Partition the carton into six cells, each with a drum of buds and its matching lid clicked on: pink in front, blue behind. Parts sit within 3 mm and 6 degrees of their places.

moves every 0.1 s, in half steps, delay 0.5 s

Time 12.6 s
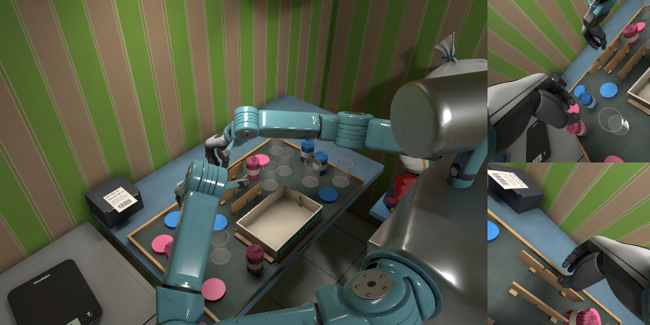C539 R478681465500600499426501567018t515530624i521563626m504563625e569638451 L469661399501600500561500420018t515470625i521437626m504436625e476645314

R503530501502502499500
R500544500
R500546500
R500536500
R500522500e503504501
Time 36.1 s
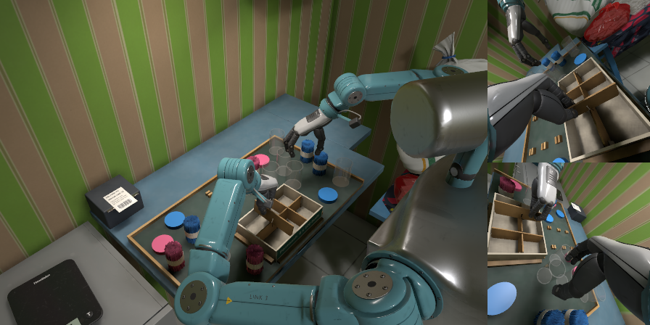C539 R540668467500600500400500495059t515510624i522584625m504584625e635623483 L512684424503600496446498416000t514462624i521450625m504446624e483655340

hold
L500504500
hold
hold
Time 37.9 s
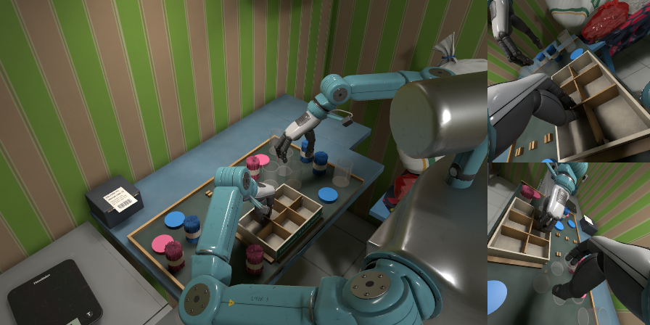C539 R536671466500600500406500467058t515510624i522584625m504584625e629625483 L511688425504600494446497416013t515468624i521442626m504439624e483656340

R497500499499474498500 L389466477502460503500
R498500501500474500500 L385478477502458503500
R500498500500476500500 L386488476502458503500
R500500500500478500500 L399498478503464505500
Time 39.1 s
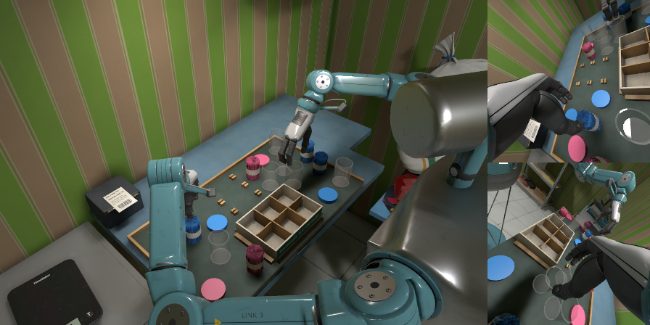C539 R536671466500600500432500426058t515510624i522584625m504584625e620628483 L463670415500600500503500400052t515487625i521420625m504420625e476644324

hold
hold
hold
L502500499
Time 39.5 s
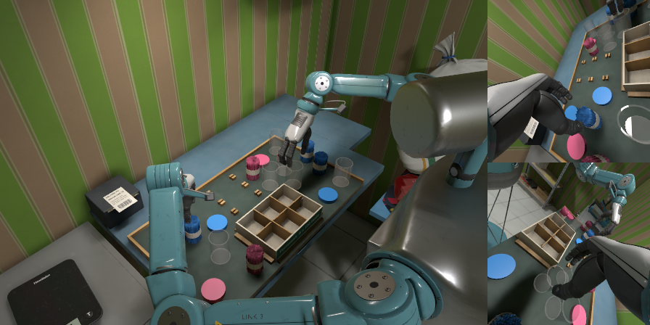C539 R536672466500600501432501426058t515510624i522584625m504584625e620628483 L463672415500600500504500400052t515487625i521420625m504420625e476645324

L503498498
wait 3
R500514500e500500500 L500514500
R499528498498498501500e500506500 L499530498
R498540501 L499542498
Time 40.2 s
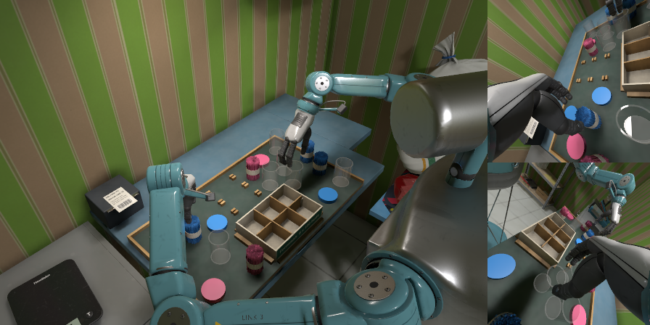C539 R536672466500600501432501426058t515510624i522584625m504584625e620628483 L463671414500600500504500400052t515487625i521420625m504420625e476645323

R500546500 L500544500
R500536500 L500534500
R500522500 L500520500
L500510500
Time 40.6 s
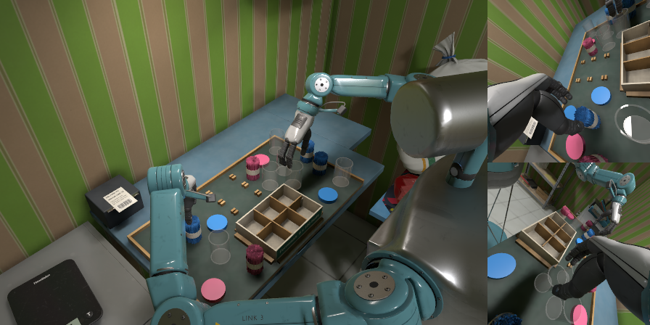C539 R536674466500600500433500426058t515510624i522584625m504584625e620629483 L463674414500600500504500400052t515487625i521420625m504420625e476646323

hold
R500500500
hold
Rt500503500i499497500m500497500
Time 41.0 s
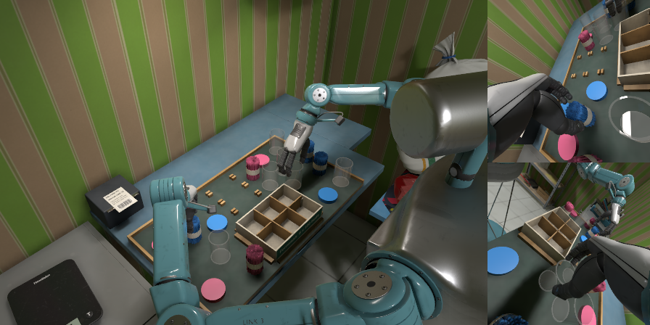C539 R536682466500600500433500426058t515510624i522584625m504584625e620632482 L463681414500600500504500400052t515487625i521420625m504420625e477649322

R500502500t500505500i499494500m500495500
R500504500m500495500
R500504500t500505500i500495500m500495500
Rt500504500i500495500m500495500
Rt500499500i500501500m500495500
R500498500t500501500i500499500m499500500
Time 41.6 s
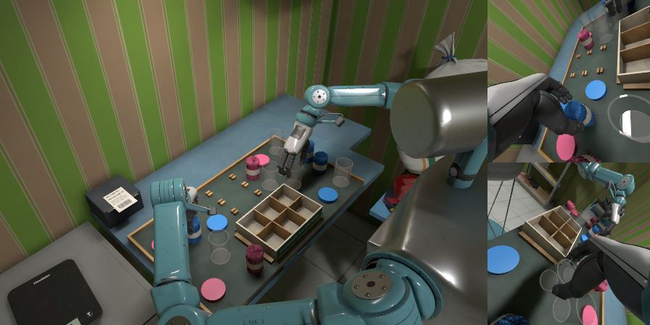C539 R536682466500600500433500426054t516512624i521581625m504581625e620632482 L463682414500600500504500400052t515487625i521420625m504420625e477650322

R500480500t500506500i500497500m500500499
R500458500t500512499i500494499m500499499
R500432500i500494499m500497499
R497416495499502498500t500511498i500493499m500495499e497458502
R484412477499512498500i500492499
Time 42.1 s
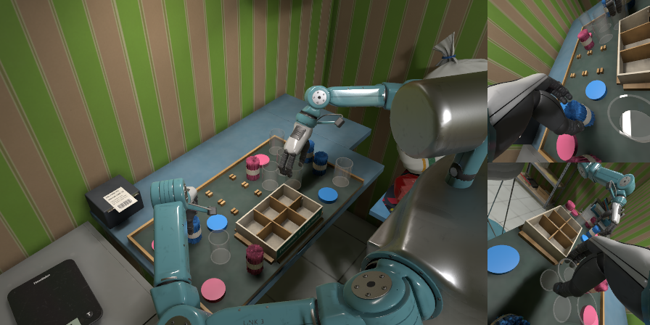C539 R536683466500600500433500426048t516514624i521578625m504576625e620633482 L463682414500600500504500400052t515487625i521420625m504420625e477650322

R469422451500522500500
R451450424500534500500 L500500500
R439478406500544500500
R433494398500550500500e443466485
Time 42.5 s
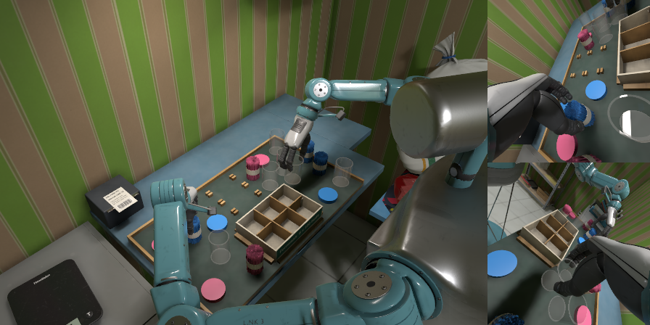C539 R536672466500600500433500426046t515516624i521577625m504577625e620627483 L463682414500600500504500400052t515487625i521420625m504420625e477650322

R432502396500550500500e431462477
R434510395499548503500e418464467
R436518398499548503500
R444524412498542501500
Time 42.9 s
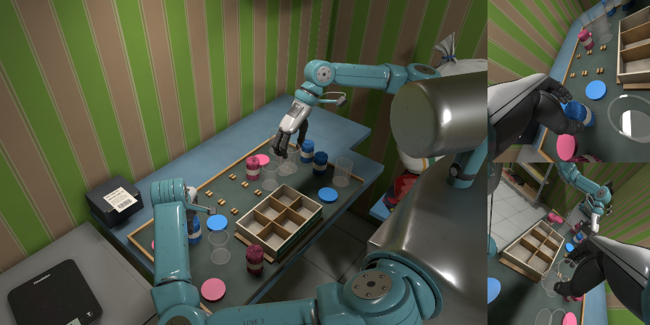C539 R528658454501600500420500441046t515516624i521576625m504576625e613619482 L463682414500600500504500400052t515487625i521420625m504420625e477650322

R454530429500534500500
R469532455501522502500
R483530475499512503500
R494524490498506501500t502511499
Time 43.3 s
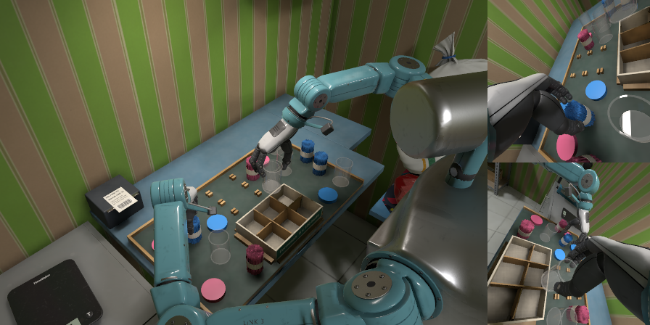C539 R513659432500600500404501473046t515516624i521576625m504576625e596612475 L463682414500600500504500400052t515487625i521420625m504420625e477649322

R498516497
hold
hold
R501500502
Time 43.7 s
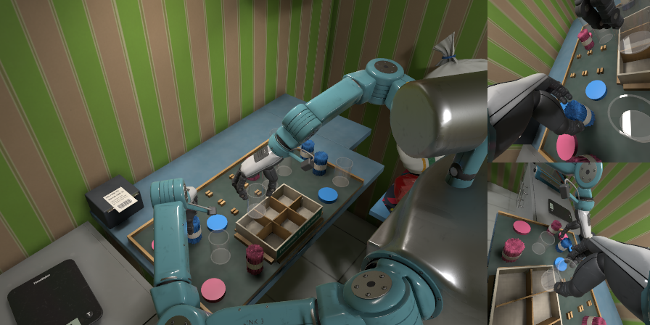C539 R505666419500600501400500494046t515516624i521576625m504576625e584613468 L463682414500600500504500400052t515487625i521420625m504420625e477650322

hold
R500502500
R500516500497500499500
R503534501495500499500
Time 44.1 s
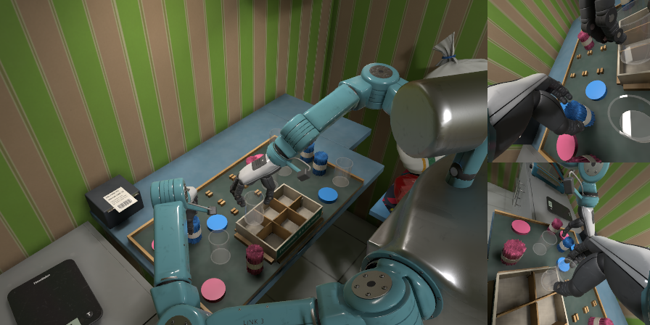C539 R504668418500600500400500496046t516516624i521576625m504576625e584615468 L463682414500600500504500400052t515487625i521420625m504420625e477650322

R501548502496500500500e503526505
R501554502e498526501
R500546500
R502532499
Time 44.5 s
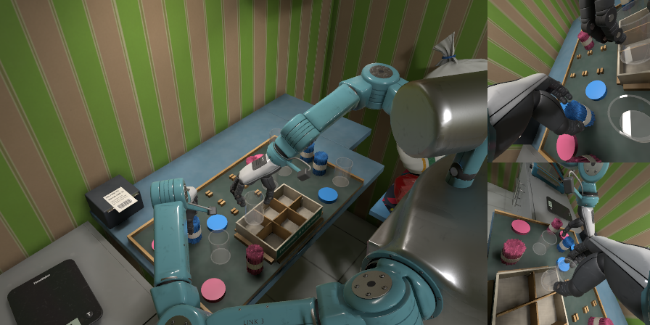C539 R504669418500600500400500496046t516516624i521576625m504576625e584616468 L463682414500600500504500400052t515487625i521420625m504420625e477650322

R500516500
hold
hold
R500500500t500508499i499495500m501498500 L500502500t500496500i500503500m500503500
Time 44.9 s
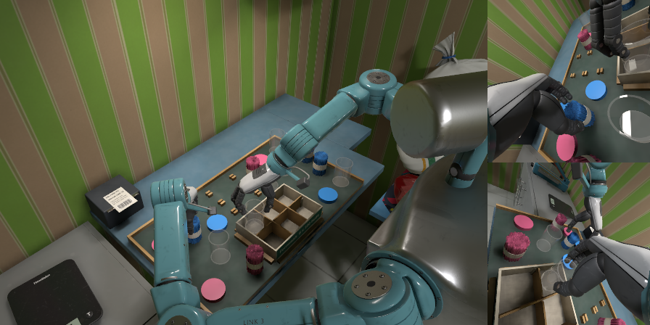C539 R505679418500600497400500496046t516516624i521576625m504576625e584621468 L463682414500600500504500400052t515487625i521420625m504420625e477650322

Rt500503500i500498500m500499500 L500504500t500494500i500505500m500505500
Rt500499500i500501500m500501500 Lt500494500
R500500500t500499500i500501500 Lt500495500i500505500m500505500
Rt500498500i500502500m500502500 Lt500496500i500505500m500505500
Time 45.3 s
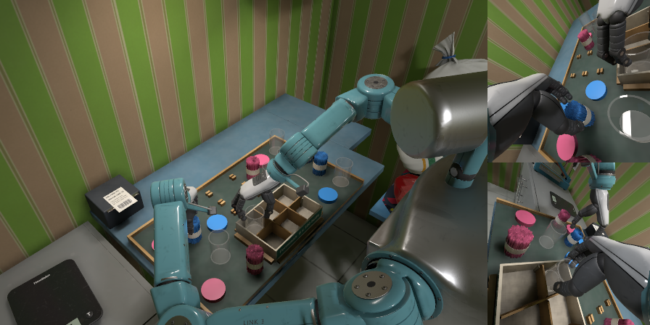C539 R505682418500600497400500496045t516516624i521576625m504576625e584623468 L463682414500600500504500400052t515487625i521420625m504420625e477650322

R500494500t500498500i500502500m500503500 L500496500t500501500i500499500m500505500
R500476500t500495500i500505500m500505500 L500480500t500498500i500501500m501500500
R500458504t500497500 L503458501t501493499i500503500m501500500e492476502
R507442528500498500500t499498500m500503500 L520432502t501488498i500506499m500501499
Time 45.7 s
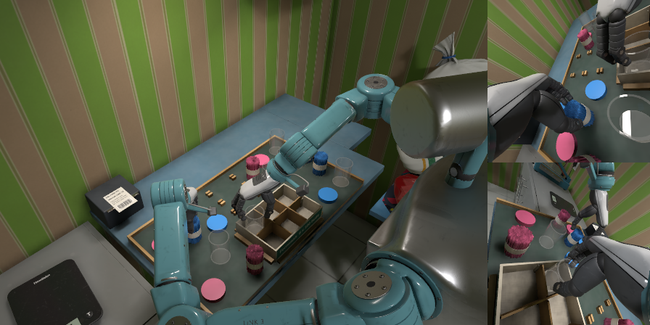C539 R505682418500600497400500496048t516514624i521578625m504577625e584622468 L463682414500600500504500400042t515481625i521425625m504425625e477650322

R516438560500496500500 L540418505t501492498i500504499
R525448594502492499500 L570416508t500492499i500506499m500504499
R531464616502490499500e580486542 L595424512
R535480628503490501500e579496537 L612440514t500492499
R535492628503490501500e573506529 L616456513t501490498i500506499m500504499
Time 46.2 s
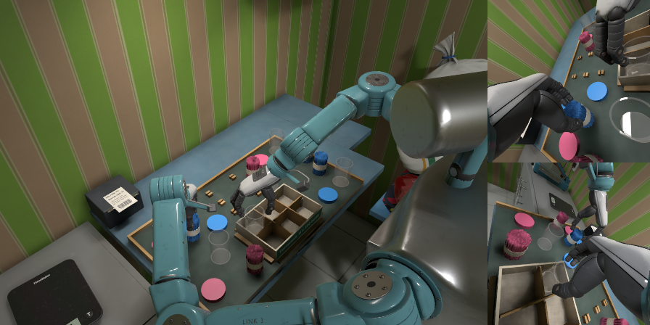C539 R505676419500600497400500495057t516510624i521582625m504582625e586618470 L464676414500600500504500400040t515481625i521426626m504426626e476646323

R529504613502492499500 L608476511t501489498i500507499
R524514593502492499500 L591492509t501488498
R516524563 L562510508
R509524539503498501500 L537520504
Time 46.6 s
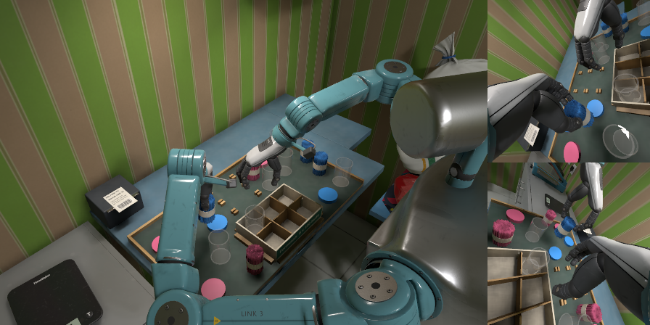C539 R510666440500600498401500490058t515510624i521583625m504583625e602615478 L480659416500600500504500400039t515480625i521426625m504427625e475640328

R503520517 L517520502
R502516503 L504514500
L500508500500500500500
hold
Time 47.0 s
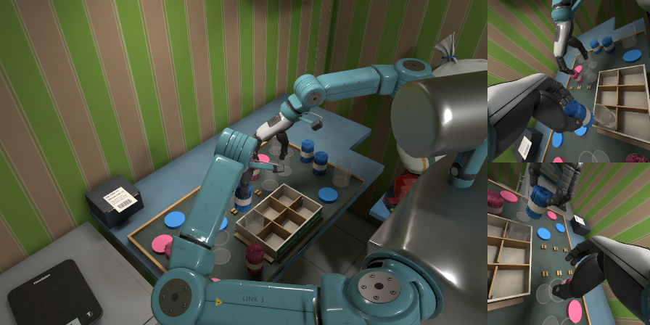C539 R517667463500600499401500484058t515510624i521583625m504583625e611619481 L502655418500600500504500400039t515480624i521426625m504427625e476640335

hold
R499514498500498500500 L498506501501500495500t501490498
R499530498 L497514499502500492500t501492499i499505499
R500542500 L497520499501500495500t500493499m500503499
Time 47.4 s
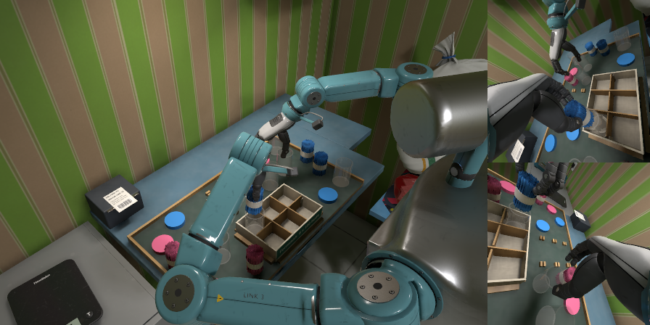C539 R517671466500600500401500483058t515510624i521583625m504583625e612621481 L505659419500600500504500400039t515480624i521426625m504427625e477642335

R500546500 L498524501t500494499i500504499
R500536500 L500546500t500494499
R500522500 L500566500t500495500i500503500m500502500
R500510500 L499564498
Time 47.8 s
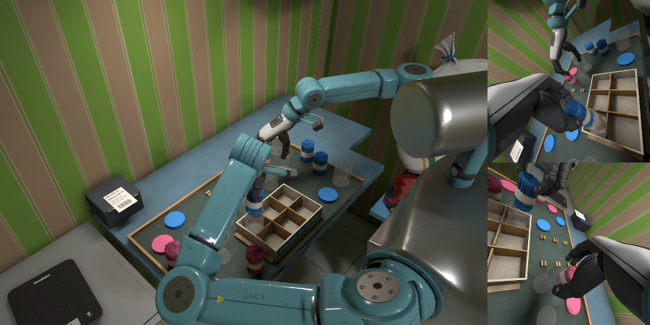C539 R517673466500600500402500482058t515510624i521583625m504583625e612622481 L505660419503600501505500400039t515480624i521426625m504427625e477643334

L499546498
L500524500t500495499
L500508500
hold
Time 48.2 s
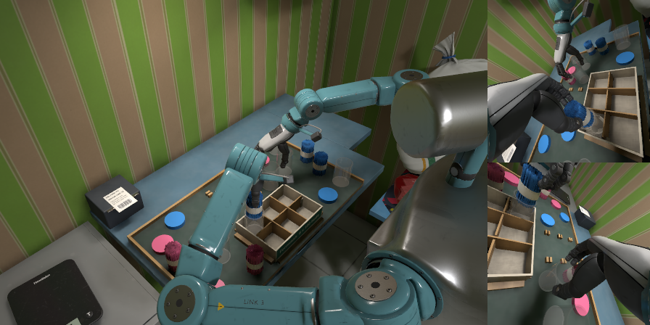C539 R517681466500600500402500482058t515510624i521583625m504583625e612626481 L505666419504600501504501400039t515481624i521427625m504427625e477646332

Li500502499
Rt500504500i500497500m500497500 L500502500t500496500i500502500m500501500
R500502500t500506500i500495500m500495500 Lt500499500i500501500
R500504500i500495500 L500500500t500501500i500499500m500499500
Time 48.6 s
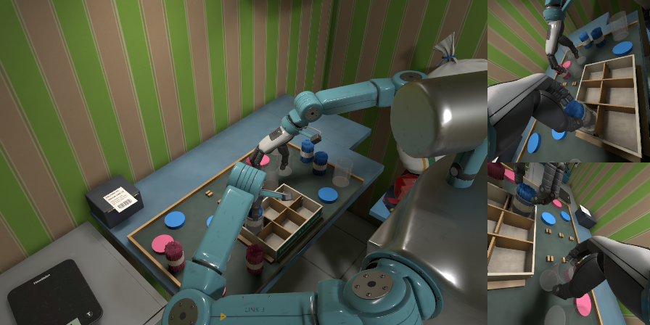C539 R517682466500600500402500482058t515510624i521583625m504583625e612626481 L505676419504600501504501400040t515481625i521426626m504427625e479652329

R500504500t500505500i500495500m500495500 Lt500501500m500498500
Rt500504500i500495500m500495500 Lt500502500i500498500m500497500
Rt500499500i500499500m500501500 L500498500t500502500i500497500m500497500
R500498500t500504500i500498500m501500500 L500496500t500505500i500494500m500493500
R500484500t500509499i500496500m500499500e498484501 L496482498t500507500i500492500m500492500
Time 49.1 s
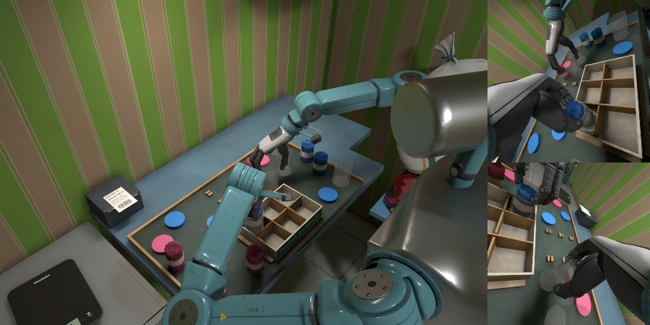C539 R517682466500600500402500482051t515514624i521580625m504580625e612626481 L505676419504600501504501400041t515482625i521426626m504427625e479652329

R499464498t501512498i499494499m500497499 L490468490t500505500i500494500
R503442489t501510498 L472462475
R507430473500502500500t501511499i499491499m500494499 L453460458499500503500
R513434444500506500500 L436470442498500504500
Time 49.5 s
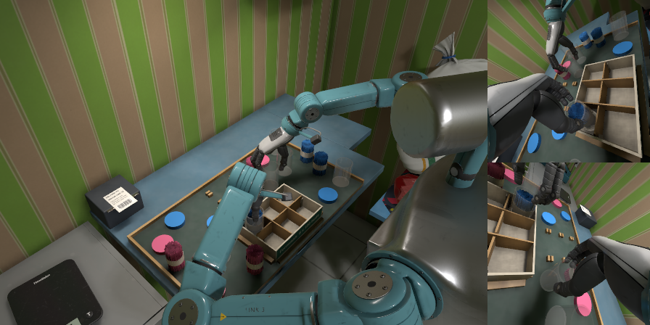C539 R517683466500600500402500482048t515514625i521577626m504578625e612626481 L505676418504600501505501400045t515484625i521424625m504424625e479651330

R520448415499508498500 L430482435498500504500e492472426
R524466398499508498500i500493499m500496500 L434498441499500503500e498480425
R525478393500508500500 L444510452499500503500
R525488393500508500500 L463522468499500503500
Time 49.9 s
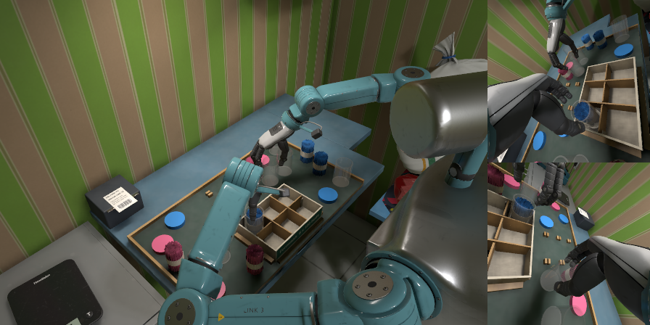C539 R518674464500600500402500482046t515517624i521577625m504578625e612620482 L500669415504600501505501400058t515489625i521417625m504417625e477647325

R525496395499508498500e465476488 L481524483
R522506406497508499500 L494522494
R519514424498508501500 L499514498
R512520449
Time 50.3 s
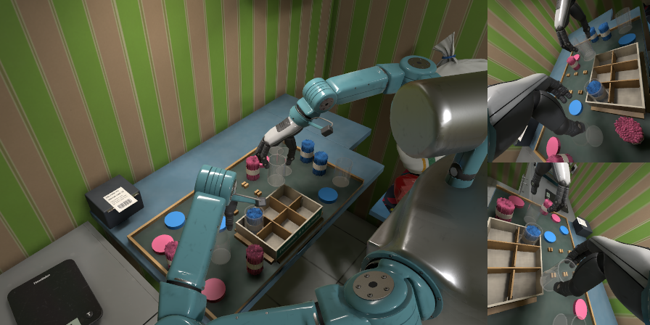C539 R522664446500600500401500488046t515516625i521576626m504576626e611614481 L486666402501600500504500400058t515489625i521417625m504417625e476643310

R506524471499502498500
R504520486
R502512496
R501506502
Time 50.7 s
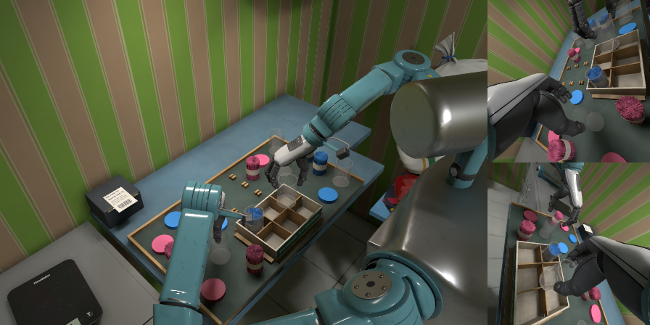C539 R527664425500600500400500494046t515516625i521576626m504577626e603611478 L482671399500600500504500400058t515489625i521417625m504417625e477645306

Rt500511498m501496499
hold
hold
R500516500503500501500 L498514501
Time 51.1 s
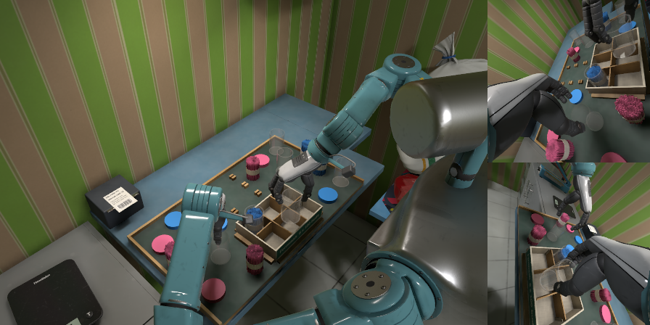C539 R529668419501600500400501496046t515516625i521576626m504577626e600613477 L482671399500600500504500400058t515489625i521417625m504417625e477645306

R499534498505500501500 L498530501
R499550498 L498542501
R500554500 L500546500
R500546500e495526499 L500536500
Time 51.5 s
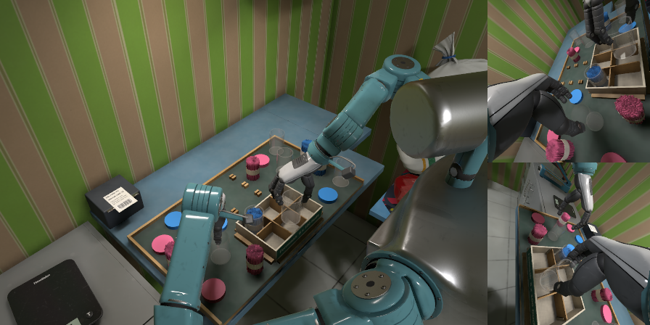C539 R529668419501600500400501495046t515516624i521576626m504576626e600613477 L482671399500600500504500400058t515489625i521417625m504417625e477645306

R500532500e497514499 L500522500
R500516500
hold
hold
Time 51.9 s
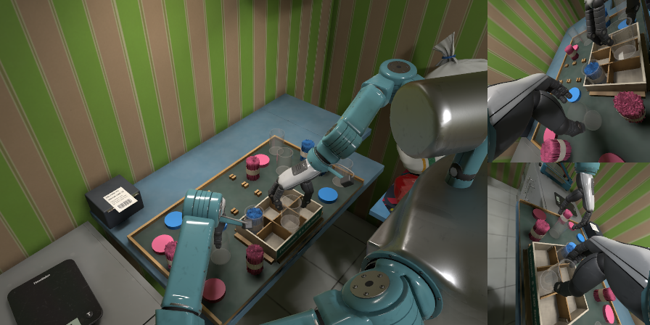C539 R529676419500600502400500496046t515516624i521576626m504576626e598619477 L482678399500600500504500400058t515489625i521417625m504417625e478648305

R500500500t500506500i500497500m500498500 L500504500t500494500i500505500m500505500
Rt501500500i500500501m500499500 L500506500
Rt500499500i500501500m500501500 Li500505500m500505500
Rt500499500i500502500m500502500 Lt500495500i500505500m500505500
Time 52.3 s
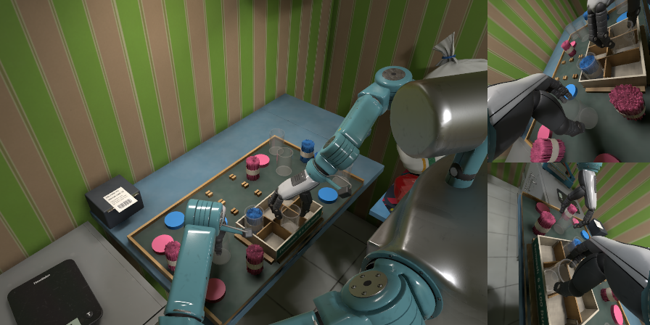C539 R528682419500600502400500495046t515516624i521576625m504576626e598621476 L482682399500600500505500400058t515489625i521417625m504417625e478649304

R500500500t500498500i500502499m500503500 Lt500501500i500501500m500505500
R500494500t500497500i500503500m500503500 L500498500m501500500
R500476500t500495500i500505500m500505500 L500484500t500496499i500502500m501500500
R501458506t500497500 L501464502t501490498i500505499m500501499
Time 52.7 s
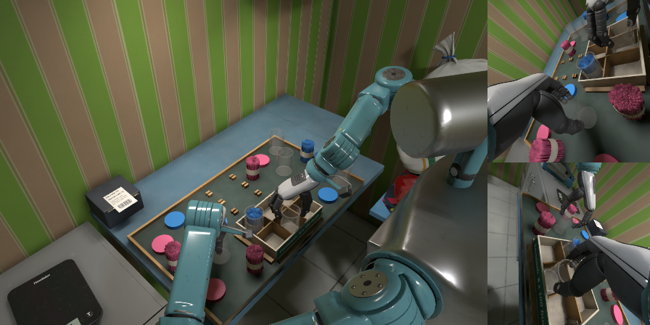C539 R529682419500600502400500495049t515514624i521578626m504578626e598621476 L482683399500600500504500400048t515485625i521421625m504422625e479649304

R500446532t500499500 L505440501t501488498i500507499m500503499
R499442563 L513424502
R501450597 L536420509i499508499m500504499
R501466622498500501500 L563428517
R501480633e580498518 L586444521
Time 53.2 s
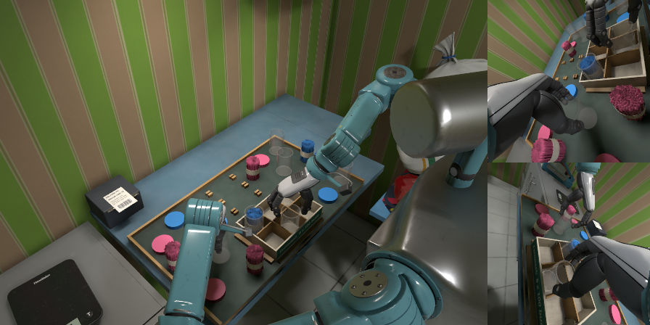C539 R529677419500600503400500496057t515510624i521582626m504582626e599618477 L482679399500600500505500400047t515484624i521422625m504422625e478648305

R501486636e564500511 L597460524
R501494633499500498500e548506507 L602480524
R502502631 L599496523
R500510616500500500500 L576522519
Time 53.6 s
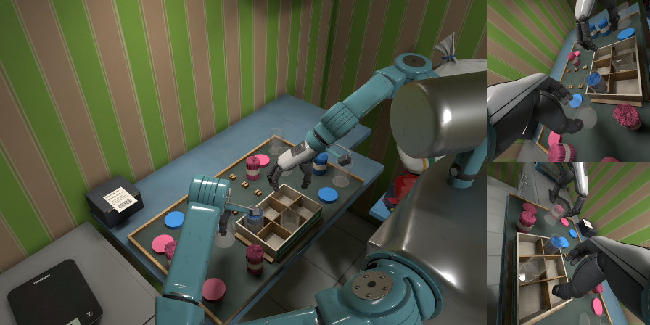C539 R529667438500600502400500495058t515510624i521583626m504583626e613614481 L490663401500600500504500400046t515483624i521423625m504423625e475643312

R500514595 L546542512
R500520564 L521546504
R500524539 L504538500
R501520518 L500526500
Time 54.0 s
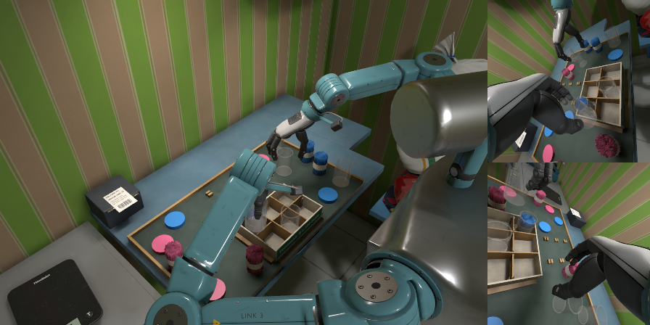C539 R529665467500600500400500496058t515510624i521583626m504583626e624615483 L511658406500600500505500400046t515483624i521423625m504423625e475642327

R500514504500500500500 L500514500
R500508500 L500506500
hold
hold
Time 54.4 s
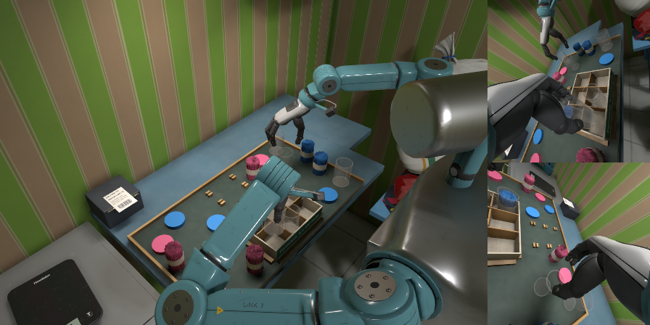C539 R529669482500600500400500496058t515510624i521583626m504583626e625619483 L517666407500600500505500400046t515483624i521423625m504423625e477647330

R500514500 L498516497502500499500
R500530500 L500534496503500498500
R502542499 L500550496e506522474
R502546499 L500554500
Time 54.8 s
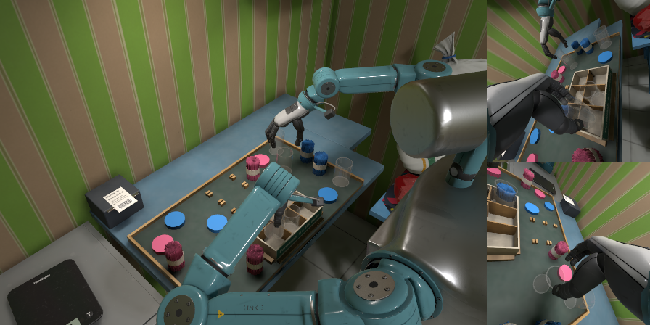C539 R529671483500600500400500496058t515510624i521583626m504583626e625620483 L517668407500600500504500400046t515483624i521423625m504423625e477648329

R500536500e500508500 L500546500
R500522500 L500532500
R500508500 L499516498
hold
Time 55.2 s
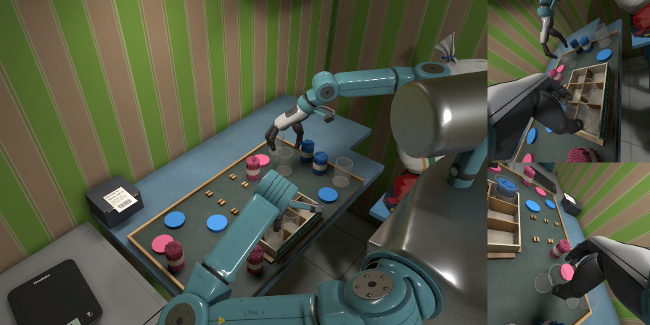C539 R529677483500600500400500496058t515510624i521583626m504583626e625622483 L517675407501600501504501400046t515483624i521423625m504423625e478651325

hold
hold
R499502498t500506500i500496500m500495500 L500500500t500495500i500504500m500502500
R499504498 L500498500t500501500i500501500m500501500
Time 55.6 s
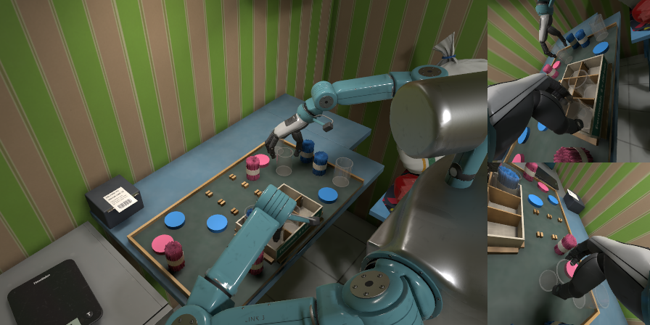C539 R529682483500600500400500496058t515510624i521583626m504583626e625623483 L517682407501600502505502400046t515483624i521423625m504423625e479655323

R500504500i500496500m500494500 Li500499500m500499500
Rt500504500i500495500m500494500 Lt500501500i500498500m500498500
Rt500499500i500495500m500497500 Lt500501500i500497500m500497500
R500498500i500494500m500500499 L501496502t500502500i500497500m500497500
R500482500t500503499i500498499m500498499 L501484502t500504500i500497500m500496500
R500462496t500510499i500498499m500497499 L499468498i500497500
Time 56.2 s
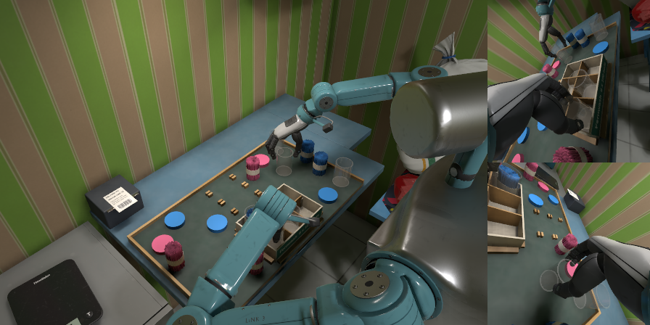C539 R529683483500600500400500496050t515515624i521580626m504579626e624624483 L517682407501600501505501400048t515485624i521422625m504423625e479655323

R493446476t501514498i499496499m500496499 L494452490
R488438451t501512499i499495499 L485442479m500499500
R480442422i500493499m500495499 L469448458498500501500
R473452402i500493499e466466494 L454462441
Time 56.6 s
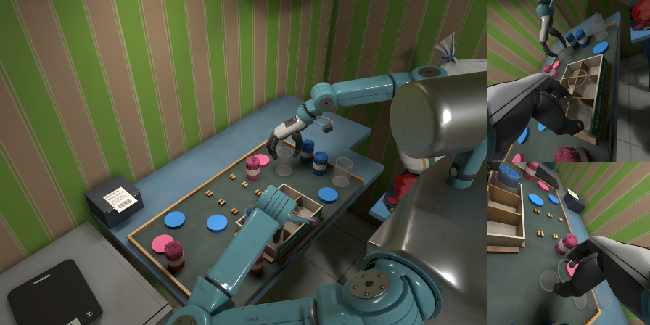C539 R529682483500600500400500496048t515513625i521576626m504577625e625623483 L517681407501600501505501400052t515487624i521419625m504420625e479654323

R472466392e456466491 L452484438498500501500
R472476389e449472488 L460500447
R472484389e440478484 L474512467498500501500
R472492392e435480480 L486520480
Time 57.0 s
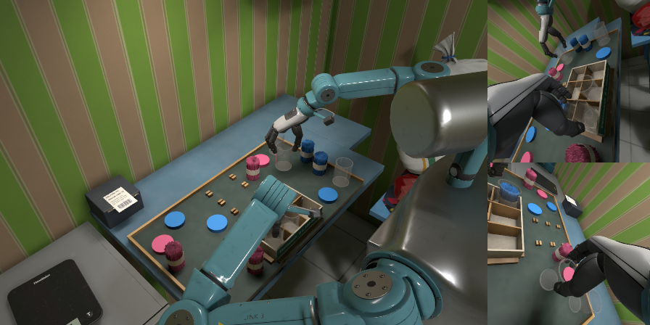C539 R528671476500600500400500496046t515516624i521577625m504576625e623618483 L515671404501600502504502400058t515489624i521417625m504417625e476647320

R474502404 L495520491
R479510420 L499512498
R487518445
R494522469
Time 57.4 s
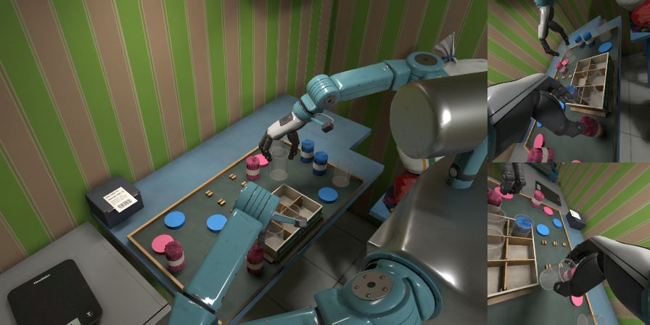C539 R521664453500600500400500496046t516516624i521576625m504576625e612612480 L506668392500600501505501400058t515490624i521417625m504417625e477643304

R497520488 L500500500
R500514496
R500506500
hold
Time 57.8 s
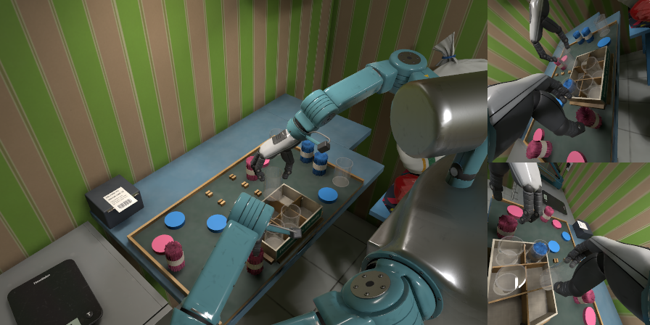C539 R516665433500600500400500496046t516516624i521576625m504576625e600611476 L505671390500600500504500400058t515490624i521417625m504417625e478644302

hold
R500516500505500501500 L498514501t500498500i500501500
R502536499510500501500 L498530501t500494500i500503500m500502500
R501550497 L500540500t500497500i500502500
